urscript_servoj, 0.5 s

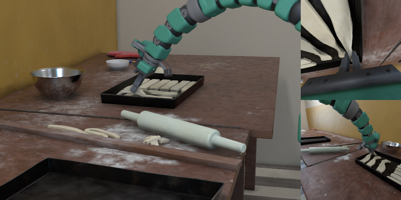R joints -37 20 8 14 3 11 -21, 729 389 59, 41 33 -85, -63 78 0, 10. Torso joints 265. Camera -888 1278 474, 83 -49 -24, -51 -86 -1
servoj([-0.6377, 0.3443, 0.1376, 0.2511, 0.0532, 0.1862, -0.3588])
rq_move(232)
set_torso([0.265])

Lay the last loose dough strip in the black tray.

servoj([-0.6592, 0.3672, 0.1551, 0.2501, 0.0972, 0.1581, -0.4069])
rq_move(195)
